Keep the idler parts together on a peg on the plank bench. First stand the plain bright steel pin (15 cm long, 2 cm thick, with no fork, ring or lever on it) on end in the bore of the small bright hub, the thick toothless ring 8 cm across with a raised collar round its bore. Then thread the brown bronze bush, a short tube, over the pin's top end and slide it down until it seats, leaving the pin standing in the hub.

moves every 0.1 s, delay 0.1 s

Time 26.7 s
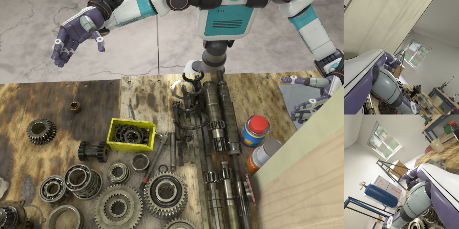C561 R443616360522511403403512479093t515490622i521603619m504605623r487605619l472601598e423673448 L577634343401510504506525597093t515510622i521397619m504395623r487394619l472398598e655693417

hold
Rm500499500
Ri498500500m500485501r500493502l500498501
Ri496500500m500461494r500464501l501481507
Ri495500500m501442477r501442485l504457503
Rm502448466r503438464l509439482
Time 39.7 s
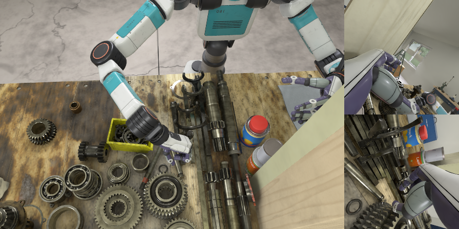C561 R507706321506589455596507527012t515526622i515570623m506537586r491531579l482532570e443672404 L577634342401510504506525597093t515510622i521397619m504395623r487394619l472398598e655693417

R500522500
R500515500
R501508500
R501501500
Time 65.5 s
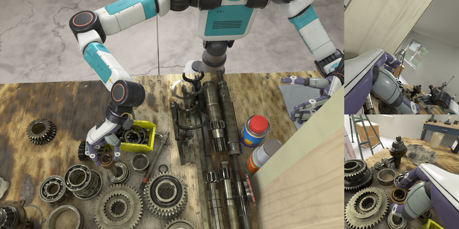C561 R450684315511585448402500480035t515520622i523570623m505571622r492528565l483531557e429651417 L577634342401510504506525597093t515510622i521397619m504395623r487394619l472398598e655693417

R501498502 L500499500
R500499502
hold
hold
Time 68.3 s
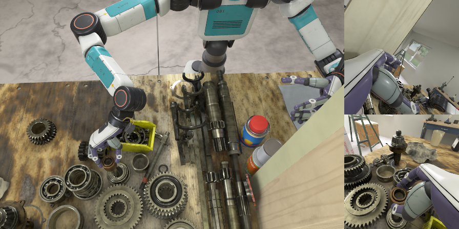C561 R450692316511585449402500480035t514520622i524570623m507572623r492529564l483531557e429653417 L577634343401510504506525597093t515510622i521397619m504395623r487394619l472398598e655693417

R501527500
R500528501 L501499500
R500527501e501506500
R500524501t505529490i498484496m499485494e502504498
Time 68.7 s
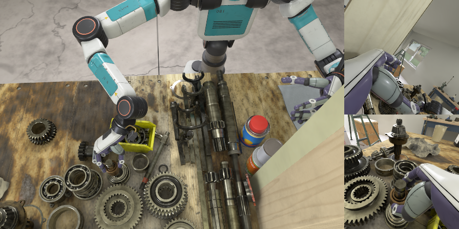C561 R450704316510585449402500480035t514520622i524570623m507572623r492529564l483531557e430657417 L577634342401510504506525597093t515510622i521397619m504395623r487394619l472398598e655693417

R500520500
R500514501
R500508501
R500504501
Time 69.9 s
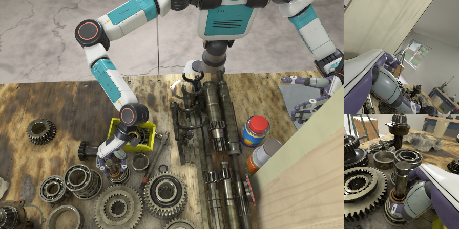C561 R450714316510585448402500480036t516520622i523571623m506571622r492529564l483531557e431660416 L577634343401510504506525597093t515510622i521397619m504395623r487394619l472398598e655693417

Rr499500500
Ri500501500m500501500r500500499
Rt500500499i500501500m500501500r500500499
Rt500498500i500503500m500503500
Rt499495500i500507500m500506500r500500503l500500503
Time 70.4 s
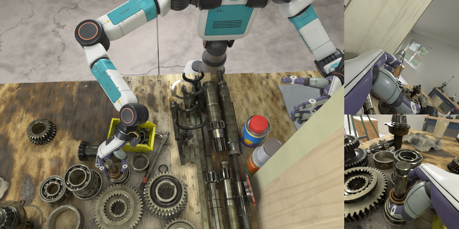C561 R450714316510585449402500480041t516517622i524573623m507573623r492529564l483531557e431660416 L577634342401510504506525597093t515510622i521397619m504395623r487394619l472398598e655693417

Rt499494500i500507500m500507500r500499505l500500505
Rt499497500r499502509l500501510
R501498500t499500500i500503500m500503500r499501506l500501506
R500493504t500499500i500504500m500504500r499501504
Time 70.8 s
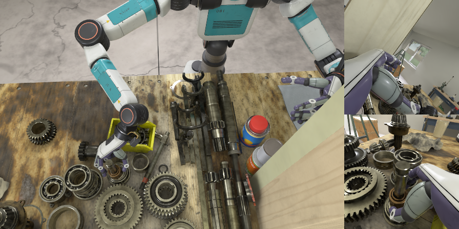C561 R450714316510585449402500480053t515512622i524580623m507580623r492529572l483531564e431660416 L577634342401510504506525597093t515510622i521397619m504395623r487394619l472398598e655693417

R499487508t500499500r500501503l500501502
R497481512r500501503l500501503
R497477515r500501503
R496472519r500501503l500500504 L500499500
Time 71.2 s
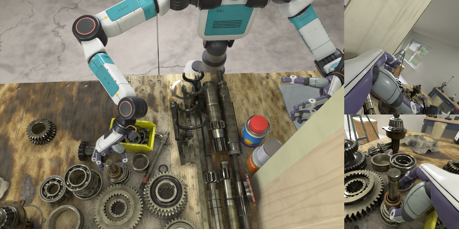C561 R449708320510585448402500480056t515512622i524583623m507583623r492530576l482532567e429658419 L577634343401510504507525597093t515510622i521397619m504395623r487394619l472398598e655693417

R496468522l500500502 L501500499
R496463525l500500502
R496462527l500500502
R495463528
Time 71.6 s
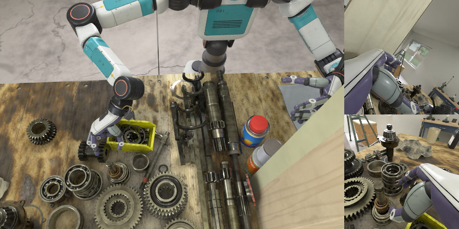C561 R447693330510585448402500480056t515512622i524583623m507584623r492531578l482532569e424652428 L577634343401510504506525597093t515510622i521397619m504395623r487394619l472398598e655693417

R494464527
R495469524
R496475519
R497486511
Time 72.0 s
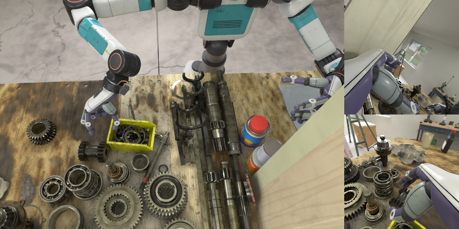C561 R445679340510585448402500480056t515512622i524583623m507584623r492531579l482532571e421647438 L577634343401510504506525597093t515510622i521397619m504395623r487394619l472398598e655693417

L500499500
hold
hold
hold
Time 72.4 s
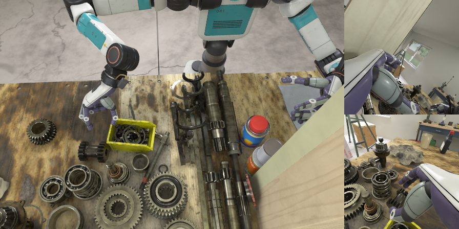C561 R445677342511585449402500480056t515512622i524583623m507584623r492531579l482532571e420646441 L577634343401510504506525597093t515510622i521397619m504395623r487394619l472398598e655693417

hold
R500500499
hold
R500500499
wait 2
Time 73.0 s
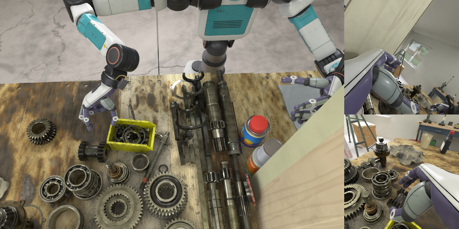C561 R445677341511585449402500480056t515512622i524583623m507584623r492531579l482532571e420646440 L577634342401510504506525597093t515510622i521397619m504395623r487394619l472398598e655693417

hold
R500499500 L500500500
R499500500 L499500499
hold
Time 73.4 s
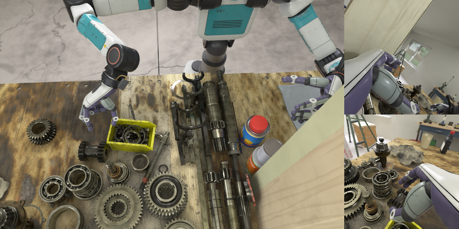C561 R445677341511585449402500480056t515512622i524583623m507584623r492531579l482532571e420646440 L577634343401510504506525597093t515510622i521397619m504395623r487394619l472398598e655693417

hold
hold
R501499501
hold
hold
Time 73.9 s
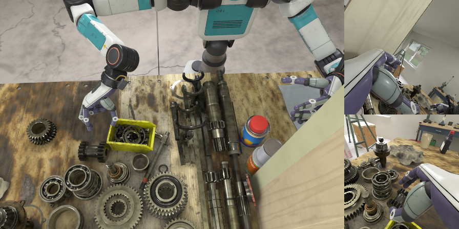C561 R445677342511585449402500480056t515512622i524583623m507584623r492531579l482532571e420646440 L577634342401510504506525597093t515510622i521397619m504395623r487394619l472398598e655693417

hold
hold
hold
hold
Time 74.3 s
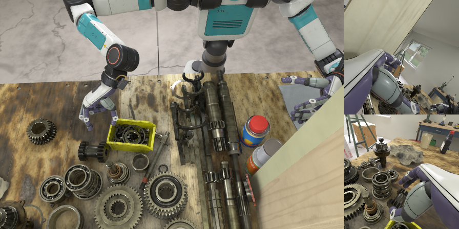C561 R445677342511585449402500480056t515512622i524583623m507584623r492531579l482532571e420646440 L577634342401510504506525597093t515510622i521397619m504395623r487394619l472398598e655693417

hold
hold
hold
hold
hold
hold
hold
R500499501
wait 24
R500499501
L500500500
L499500500
hold
hold
L500500500
hold
L501499501
hold
hold
L500500500
hold
hold
hold
hold
hold
hold
hold
hold
hold
R500500500
R501500499
hold
hold
hold
hold
hold
hold
hold
hold
hold
hold
hold
hold
hold
hold
hold
hold
hold
hold
hold
hold
hold
R499499502 L499499502
hold
hold
hold
hold
hold
hold
hold
hold
hold
hold
hold
hold
hold
hold
hold
hold
hold
hold
hold
hold
hold
hold
R501500499
hold
R501499500
hold
hold
R499499502
hold
R499500501
R500500500
hold
hold
hold
hold
hold
hold
hold
hold
hold
hold
hold
hold
hold
hold
hold
R500500500 L500500500
R499500500 L499500500
done
